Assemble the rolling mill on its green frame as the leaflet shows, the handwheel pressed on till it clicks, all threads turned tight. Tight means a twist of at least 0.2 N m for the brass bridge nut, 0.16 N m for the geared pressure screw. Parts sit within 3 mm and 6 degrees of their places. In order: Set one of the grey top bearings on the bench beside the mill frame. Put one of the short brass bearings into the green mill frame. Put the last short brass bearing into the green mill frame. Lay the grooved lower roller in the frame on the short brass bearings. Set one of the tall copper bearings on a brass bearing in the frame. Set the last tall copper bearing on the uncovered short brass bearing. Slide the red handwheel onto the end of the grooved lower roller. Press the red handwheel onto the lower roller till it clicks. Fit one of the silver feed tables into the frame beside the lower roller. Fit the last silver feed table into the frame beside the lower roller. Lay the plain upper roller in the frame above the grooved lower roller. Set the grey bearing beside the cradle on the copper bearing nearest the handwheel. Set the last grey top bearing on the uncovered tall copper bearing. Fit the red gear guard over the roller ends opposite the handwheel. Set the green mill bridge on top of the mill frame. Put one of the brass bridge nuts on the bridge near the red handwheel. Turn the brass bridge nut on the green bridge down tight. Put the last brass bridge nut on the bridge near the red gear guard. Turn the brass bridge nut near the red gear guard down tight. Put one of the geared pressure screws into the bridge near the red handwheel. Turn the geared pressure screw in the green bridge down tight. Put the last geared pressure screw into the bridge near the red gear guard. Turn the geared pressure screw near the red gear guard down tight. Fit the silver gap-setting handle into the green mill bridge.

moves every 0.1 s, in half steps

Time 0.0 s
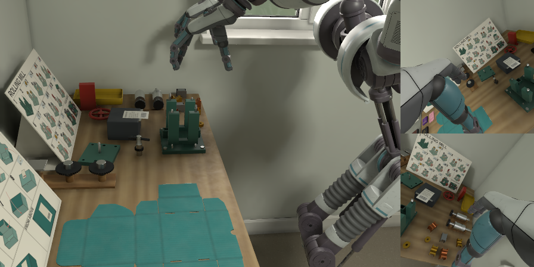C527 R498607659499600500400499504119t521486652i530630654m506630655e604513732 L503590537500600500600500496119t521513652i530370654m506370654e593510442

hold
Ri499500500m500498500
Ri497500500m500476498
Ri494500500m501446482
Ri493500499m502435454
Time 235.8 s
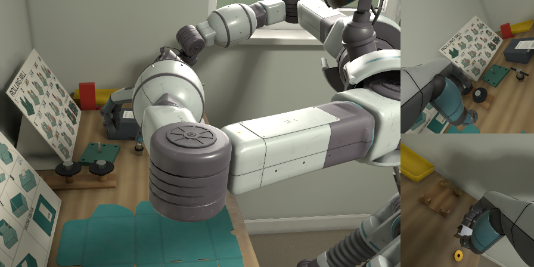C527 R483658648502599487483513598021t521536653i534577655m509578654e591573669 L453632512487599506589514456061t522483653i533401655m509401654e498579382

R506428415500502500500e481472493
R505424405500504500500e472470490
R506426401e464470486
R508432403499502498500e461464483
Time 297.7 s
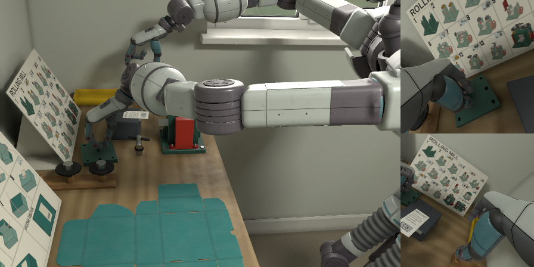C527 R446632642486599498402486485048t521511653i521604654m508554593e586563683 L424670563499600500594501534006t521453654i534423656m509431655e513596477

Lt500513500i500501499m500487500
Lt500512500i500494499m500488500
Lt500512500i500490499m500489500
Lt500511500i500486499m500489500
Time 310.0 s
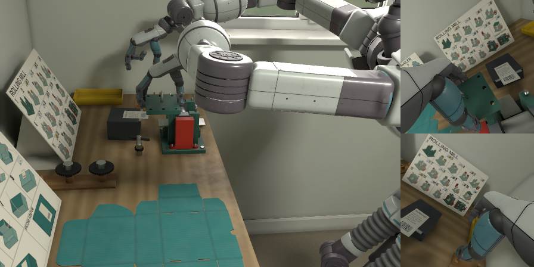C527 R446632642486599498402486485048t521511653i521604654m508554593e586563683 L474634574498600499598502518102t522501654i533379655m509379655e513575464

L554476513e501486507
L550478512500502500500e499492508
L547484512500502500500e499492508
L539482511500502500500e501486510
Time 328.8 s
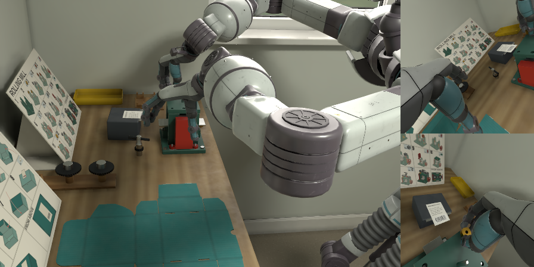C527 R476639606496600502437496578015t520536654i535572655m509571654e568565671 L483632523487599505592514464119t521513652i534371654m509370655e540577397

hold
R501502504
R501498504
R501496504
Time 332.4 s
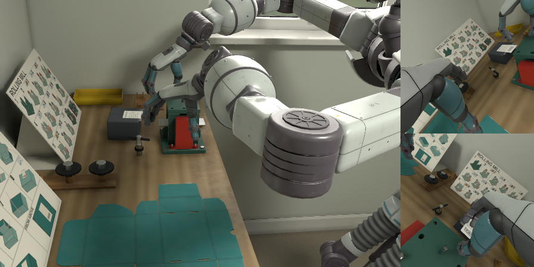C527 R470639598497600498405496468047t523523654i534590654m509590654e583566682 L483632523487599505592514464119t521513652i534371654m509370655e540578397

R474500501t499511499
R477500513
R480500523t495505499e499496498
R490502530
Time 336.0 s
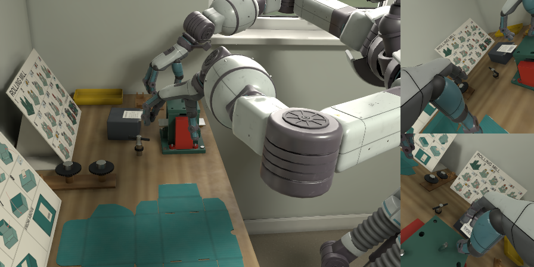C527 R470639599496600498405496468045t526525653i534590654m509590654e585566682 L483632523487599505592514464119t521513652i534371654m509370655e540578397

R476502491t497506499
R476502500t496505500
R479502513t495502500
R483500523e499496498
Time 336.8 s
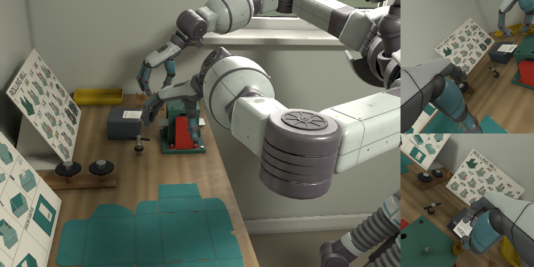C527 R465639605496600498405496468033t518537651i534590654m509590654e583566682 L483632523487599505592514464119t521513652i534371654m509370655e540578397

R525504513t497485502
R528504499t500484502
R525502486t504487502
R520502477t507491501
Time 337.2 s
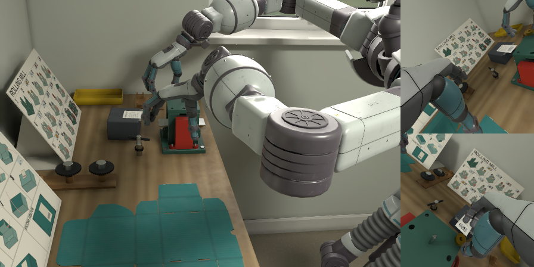C527 R470639605496600498406496467051t514519653i534590654m509590654e587567684 L483632523487599505592514464119t521513652i534371654m509370655e540578397

R513500470t509497501
R505500469t509502501
R495500473t508506500e481488487
R486502481t504508500e481488487
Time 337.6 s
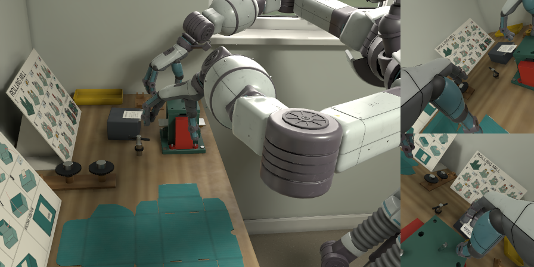C527 R470639599496600498406496467052t524518654i534590654m509590654e584566682 L483632523487599505592514464119t521513652i534371654m509370655e540578397

R481500490t502508499e482496489
R477502501t500508499
R479500513t498506499
R483500520t496505500
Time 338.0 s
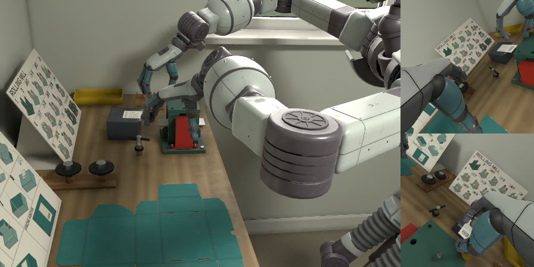C527 R466639599496600498405496468043t530526653i534590654m509590654e581566680 L483632523487599505592514464119t521513652i534371654m509370655e540578397

R488500529t493503500
R495502534t490500500
R508504530t488495500
R517506525t489491501
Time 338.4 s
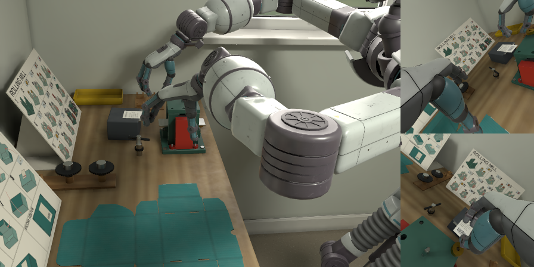C527 R465639605496600498405496468031t522539651i534590654m509590654e583567682 L483632523487599505592514464119t521513652i534371654m509370655e540578397

R524506516t491486502
R528504502t495483502
R528502486t500484502
R523502477t505488501e504496502
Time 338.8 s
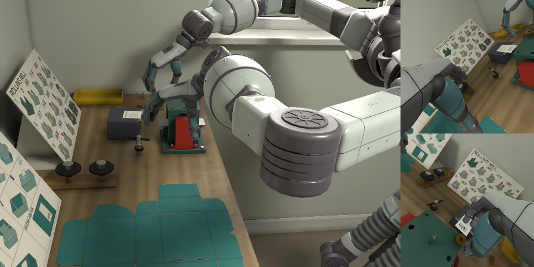C527 R470639605496600498406496468049t511521653i534590654m509590654e587567684 L483632523487599505592514464119t521513652i534371654m509370655e540578397

R516500470t508494501e497488497
R508500466t510499501e488494492
R496502469t509504501e478500487
R485502476t506507500e478496487
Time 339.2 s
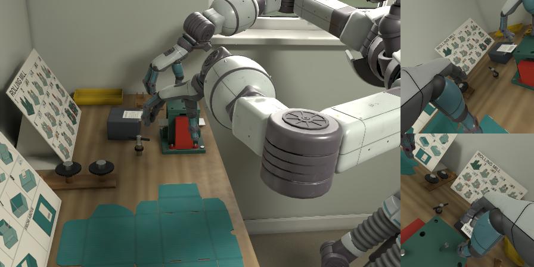C527 R470640599496600498406496467052t522518654i534590654m509590654e584566682 L483632523487599505592514464119t521513652i534371654m509370655e540578397

R477500489t502507499
R474500501t499507499
R476500515
R480500526t496504500
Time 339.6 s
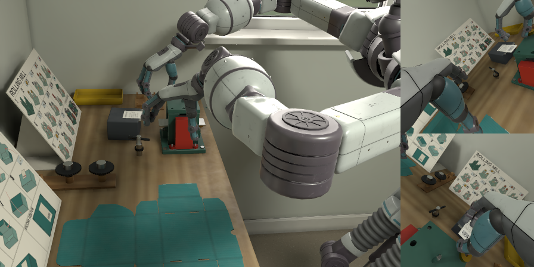C527 R465639599496600498405496468043t528527653i534590654m509590654e581566680 L483632523487599505592514464119t521513652i534371654m509370655e540578397

R487502533t493501500
R498502537t491498500
R509504535t491494500
R519504528t493491501
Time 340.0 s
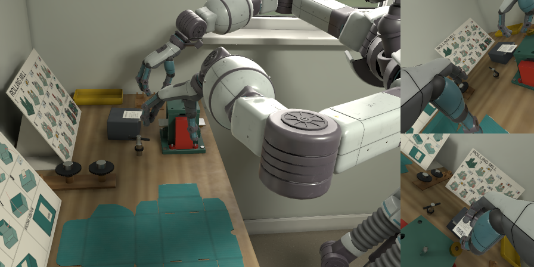C527 R465639606496600498405496468035t520535652i534590654m509590654e583567682 L483632523487599505592514464119t521513652i534371654m509370655e540578397

R529504515t495487501
R531502499t498486502e521498511
R529502485t501489501e514492507
R523500477t505493501
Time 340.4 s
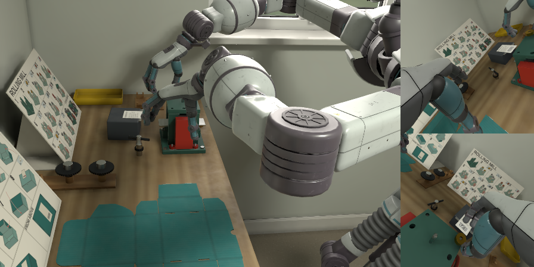C527 R471639605496600498406495468050t515520653i534590654m509590654e587567684 L483632523487599505592514464119t521513652i534371654m509370655e540577397

R514502482t507498501
Rt507501501
Rt505504500
Rt504505500
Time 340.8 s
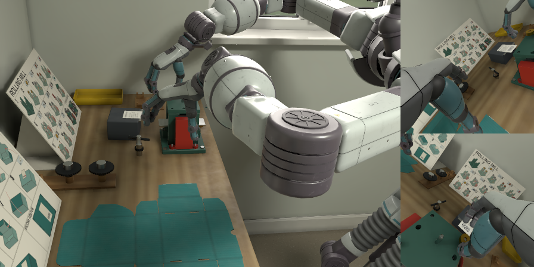C527 R472639604496600498406496467051t521519654i534590654m509590654e587567684 L483632523487599505592514464119t521513652i534371654m509370655e540577397

R500500497t503507500
R501500483t502507499
R501500470t502508499
R491500468t502509499
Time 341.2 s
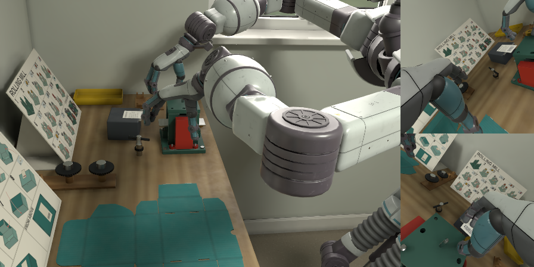C527 R472639600496600498406496467046t523524653i534590654m509590654e586566683 L483632523487599505592514464119t521513652i534371654m509370655e540577397

R480500475t500508499
R474502488t499505500
R472502501t498500500
R473500515t498497500
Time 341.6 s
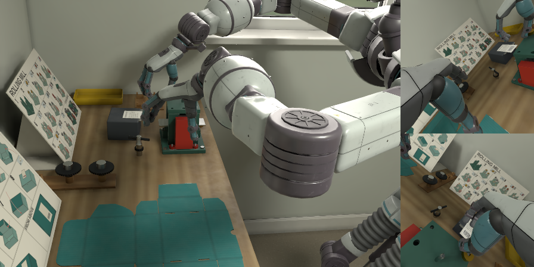C527 R466640598496600498406496467041t523529653i534590654m509590654e581566680 L483632523487599505592514464119t521513652i534371654m509370655e540577397

R479498524t499496500
R488500535t497496500e505498503
R497502540e516496510
R509504537t493493501
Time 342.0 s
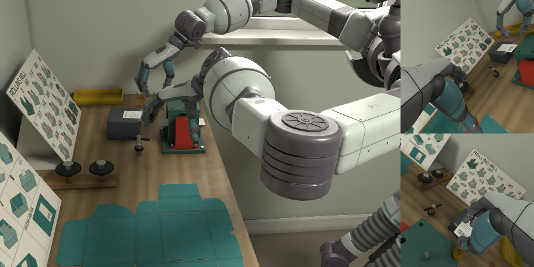C527 R464639604496600498405496468037t525533652i534590654m509590654e581566680 L483632522487599505592514465119t521513652i534371654m509370655e540578397

R521504533t492489501
R531506520t493486502
R538504507t494481502
R537502491t494474503
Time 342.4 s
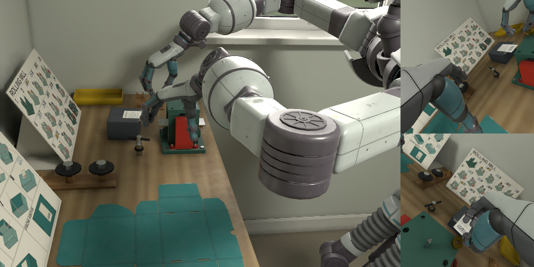C527 R468639606495600498405495468026t518544649i534590654m509590654e586567683 L483632523487599505592514464119t521513652i534371654m509370655e540578397

R537502481t496467504
R530508468t503466504
R517512461t507471503
R494510466t509488501e477492486
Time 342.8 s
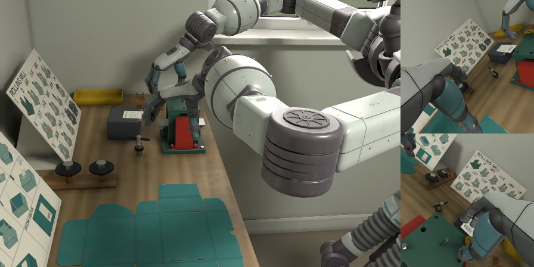C527 R472639600496600498406496467061t517509653i534590654m509590654e586567683 L484632523487599505592514464119t521513652i534371654m509370655e540578397

R478502474t505510500e476488484
R474500488t503517500
R473500502t501515500
R475500517t500509500
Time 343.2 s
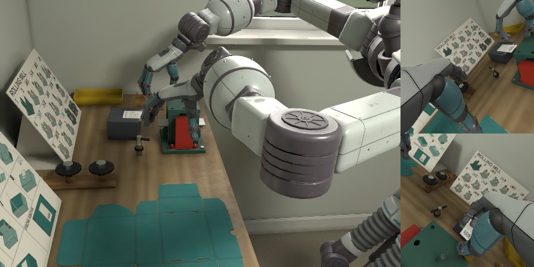C527 R466640598496600498405496468047t524523654i534590654m509590654e581566680 L483632523487599505592514464119t521513652i534371654m509370655e540577397

R478500527t498506499
R484500536t494505499
R492502542t490506499
R503504543
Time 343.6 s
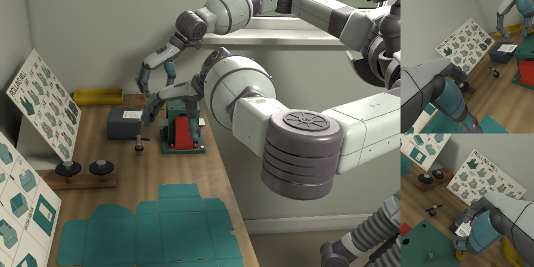C527 R465639602496600498405496469040t538529652i534590654m509590654e581567681 L483632522487599505592514465119t521513652i534371654m509370655e540577397

R514504541t481500500
R523504533t477496500
R528504523t473491501e526498514
R529504509t471482502e519494510
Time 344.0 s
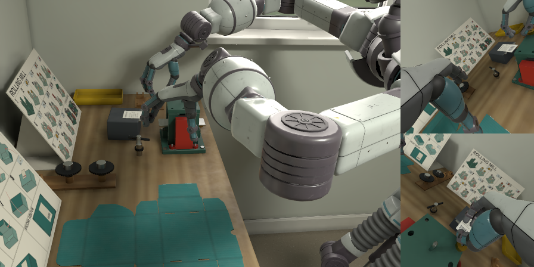C527 R468639603496600498405495469024t535546649i534590654m509590654e586567683 L483632522487599505592514465119t521513652i534371654m509370655e540578397

R528502499t473475503
R523500490t469469502
R517500485t471464502
R505498485t475459501
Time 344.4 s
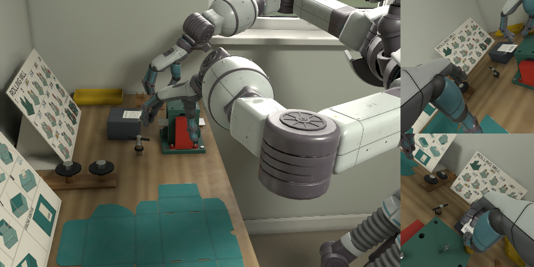C527 R470640598495600498405495468025t516545648i534590654m509590654e585567683 L483632523487599505592514464119t521513652i534371654m509370655e540577397

R495498491t480456501
R486498502t484456500
R482500513t488458499
R483502529t492461498e493496495
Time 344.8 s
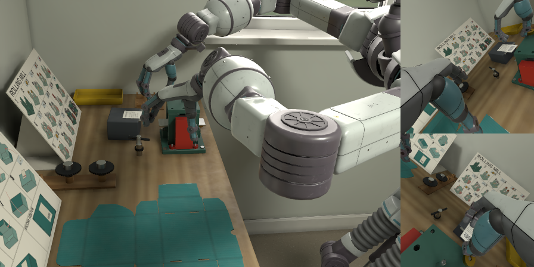C527 R465639596496600498406495467045t513525653i534590654m509590654e580567680 L483632522487599505592514464119t521513652i534371654m509370655e540577397

R486504542t493466497e504494502
R494506551t491470496
R503508555t486473496
R516508555t482476496
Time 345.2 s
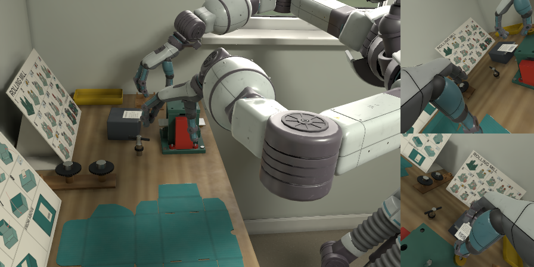C527 R463638601496600497405495469047t533523653i534590654m509590654e581566680 L483632522487599506592514465119t521513652i534371654m509370655e540577397

R526510551t480477497
R534510542t476477498
R539508532t473476498
R541506517t466474498
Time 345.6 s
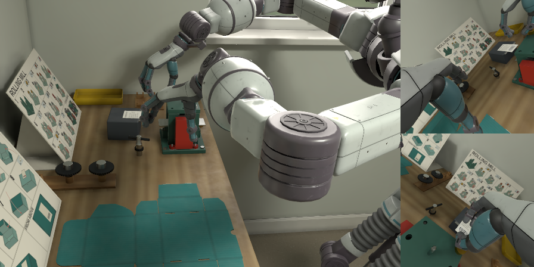C527 R467639603495600497405494470030t534540648i534590654m509590654e585567683 L482633522487599506592514465119t521513652i534371654m509370655e540577397

R541504507t469470500
R544504514t469468501
R548502527t472466501e534496518
R541500531e527494513
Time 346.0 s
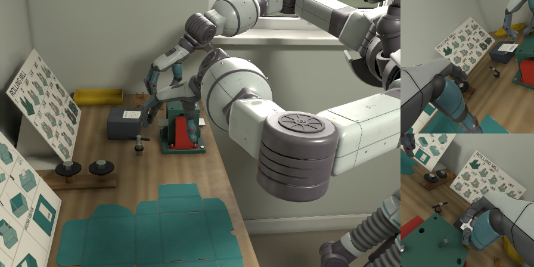C527 R472640601495600497406494468016t524554643i534590654m509590654e588567685 L482633522487599506592514465119t521513652i534371654m509370655e540578397

Rt476456505e519502510
Rt477454506
Rt478452506
R526494533t488458509i500499500m500499500
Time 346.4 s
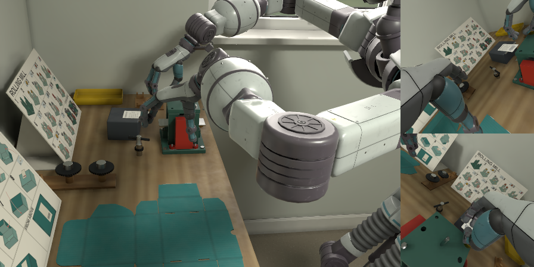C527 R473641601496600498406495467014t523556643i534590654m509590654e588568685 L482633522487599506592514465119t521513652i534371654m509370655e540578397

R539492551503502497500t496468510i500496500m500496500
R551490564t497471510
R546488555t492469512i500496500m500496500
R527496540503504500500t485480508i500496500m500496500
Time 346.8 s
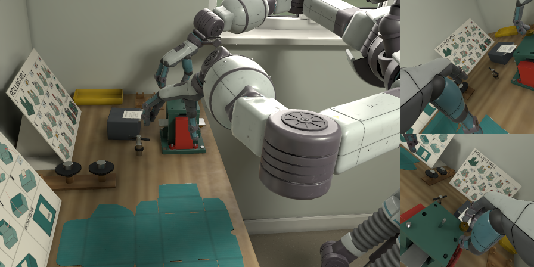C527 R480638610495600499405495468036t523533653i535593655m509586654e596568689 L484631523487599505592514464119t521513652i534371654m509370655e540578397

Rt497500501i498496499m500496500
Rt499505500i498496499m500496500
R497514500t500504500m500496500
Rm500496500
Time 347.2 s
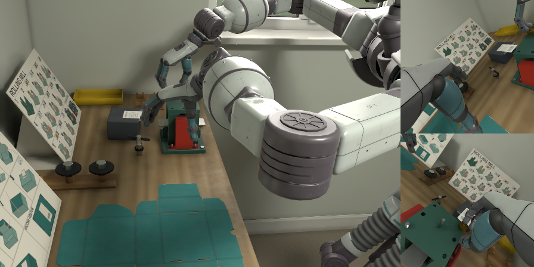C527 R479638610495600499405495468027t521537653i533588654m509580654e597568689 L483632523487599505592514464119t521513652i534371654m509370655e540578397

Rt500502500m500496500
Rt500502500m500496500
Rt500503500i500501500m500496500
Rm500496500
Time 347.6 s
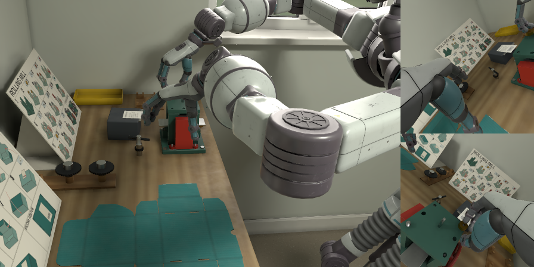C527 R479638610495600499405495468022t522540653i534590654m509575654e597568689 L483632523487599505592514464119t521513652i534371654m509370655e540578397

Rt500503500m500496500
Ri500502501m500496500
Rt500503500m500496500
Rm500495500
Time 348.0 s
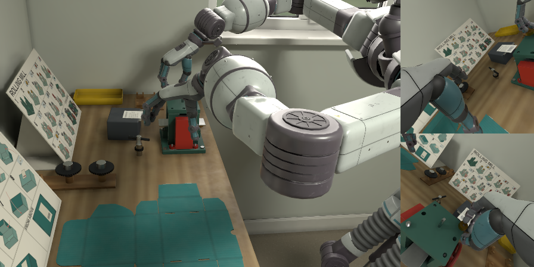C527 R480638610495600499405495468017t522543653i534590654m509570654e597568689 L484632523487599505592514464119t521513652i534371654m509370655e540578397

Rt500503500m500495500
Rm500495500
Rt499503500
Rt499503500
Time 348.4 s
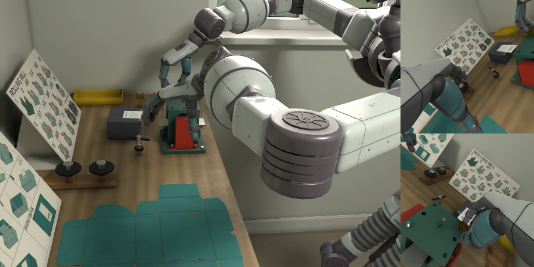C527 R479638610495600499405495468011t521546653i533590654m509565654e597568689 L483632523487599505592514464119t521513652i534371654m509370655e540578397

Rt500503500
Rt500503500
Rt500503500
Rt500503500
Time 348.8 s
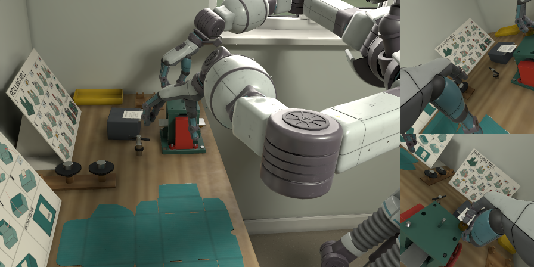C527 R479638610495600499405495468007t522550653i533590654m509565654e597568689 L483632523487599505592514464119t521513652i534371654m509370655e540578397

Rt500501499i500499500m500499499
Rt501510496i500495499m499494497
Rt502520491i499489498m499489494
Rt503527487i498485497m498486492
Rt502517492i499489498m499490495
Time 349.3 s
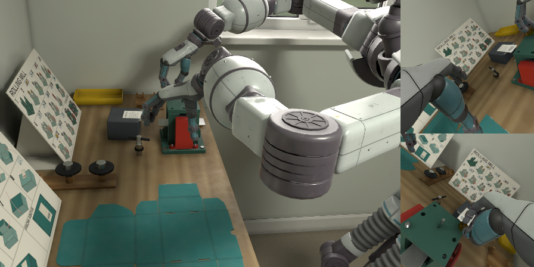C527 R479638610495600499405495468000t525564647i533587654m507559651e596568689 L483632523487599505592514464119t521513652i534371654m509370655e540578397

Rt499501500i499494499m501497499
Rt499500500i499490498m501499500
R505512503t498497502i499492499m500501500
Rt497492504i500495499m501503502
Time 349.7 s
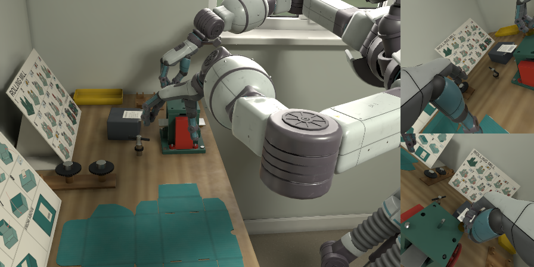C527 R479638610495600499405495468000t526571644i533587654m508554649e596568689 L483632523487599505592514464119t521513652i534371654m509370655e540578397

Rt496485507i500499500m501507504
Rt496480508i500502501m501510505
hold
Ri500501500
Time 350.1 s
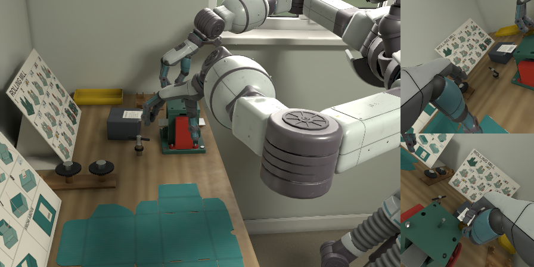C527 R479638610495600499405495468000t525556651i533589654m508561652e597568689 L483632523487599505592514464119t521513652i534371654m509370655e540578397

hold
Rt499502499i500497500m499499499
Rt501516494i499491499m499492496
Rt502527488i499486497m499487493
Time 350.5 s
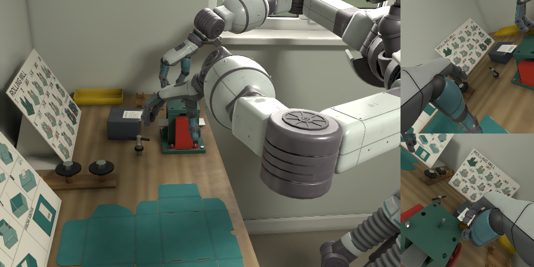C527 R479638610495600499405495468000t523554651i534588654m508562653e597568689 L483632523487599505592514464119t521513652i534371654m509370655e540578397

Rt502521490i499487497
Rt499505497i499492498m499496497
Rt498491504i499496500m500503502
Rt497485507i500500501m501507504
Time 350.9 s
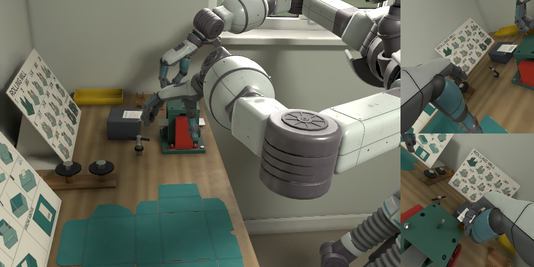C527 R479638610495600499405495468000t525568645i533587654m507555649e596568689 L483632523487599505592514464119t521513652i534371654m509370655e540578397

Rt497482507i500503501m501509505
hold
hold
hold
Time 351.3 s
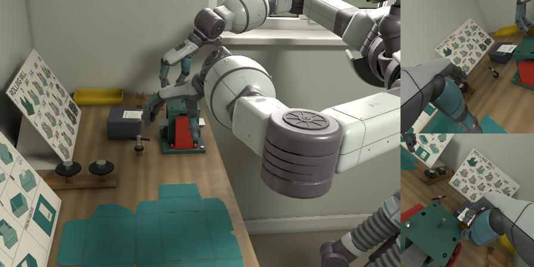C527 R479638610495600499405495468005t523551652i534589654m508563654e597568689 L484632523487599505592514464119t521513652i534371654m509370655e540578397

Rt500509497i499494499m500495498
Rt501522491i499489498m499489494
R501512502502504496500t502527488i499485497m499487493
R503514503502522496500t500515493i499489498m500492495e489494494
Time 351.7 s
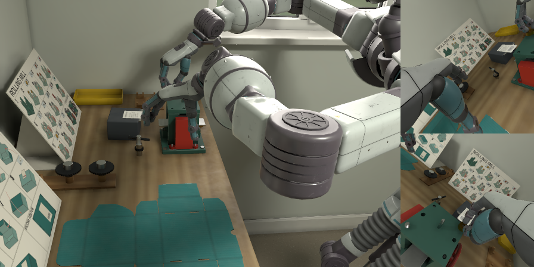C527 R479638610495600499405495469000t525567646i534587654m507556650e596568689 L483632523487599505592514464119t521513652i534371654m509370655e540578397

R505514503502544496500t498498501i499494499m501500500e484488490
R507514505503554497500t497487506i499499500m500505503
R504512505504552499500t496482507i500503500m500508504
R501512507503534497500t497482506i500503500m500508503
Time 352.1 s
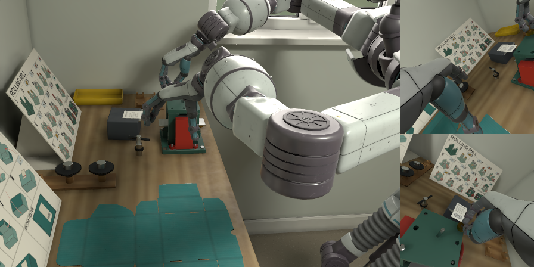C527 R479638609495600500400495504000t526563648i534586654m508558651e593567687 L484632522487599505592514464119t521513652i534371654m509370655e540578397

Rt497492503i499500500m500504502
Rt499507497i499493499m500495498
Rt500517493i499490498m500491496
Rt499510496i499493499m500494497
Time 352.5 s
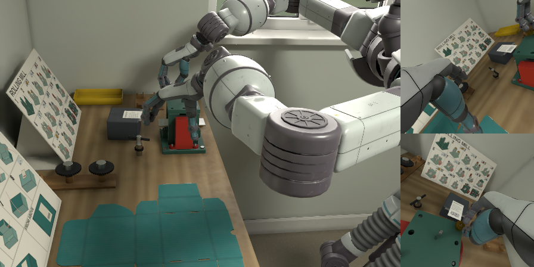C527 R479639610496600501401496510000t525562648i533586654m508559652e592567686 L483632523487599505592514464119t521513652i534371654m509370655e540577397

Rt498501500i499496500m500498500
Rt497492502i500498500m500505501
Rt496476505i500502501m501517503
Rt497468505i501506501m502531504
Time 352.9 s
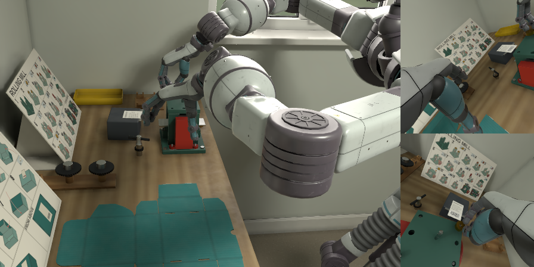C527 R479638610496600501401496510000t525557649i533587654m508562651e591567686 L483632523487599505592514464119t521513652i534371654m509370655e540577397

Rt496465504i501506500m501525503
Rt499480501i501505500m500518500
Ri500503500
Rt500497500i500501500
